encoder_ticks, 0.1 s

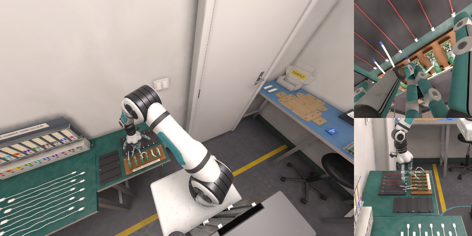R joints -27 53 93 8 46 -161, 511 254 878, -22 0 -97, -97 -3 22, 0, tips 0 -7 149, 98 -32 141, 6 3 150, -6 4 150, -97 -31 141. Torso joints 790. Base. Camera 13 158 1731, 58 -26 -77, -40 -92 0
1746,2653,3102,2137,2570,211,0,0,-7,149,98,-32,141,6,3,150,-6,4,150,-97,-31,141,790,0,0,2048

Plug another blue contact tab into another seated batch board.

1769,2720,2992,2173,2742,173,0,0,3,144,98,-32,141,-1,-2,146,1,-2,146,-98,-31,140,790,0,0,2048
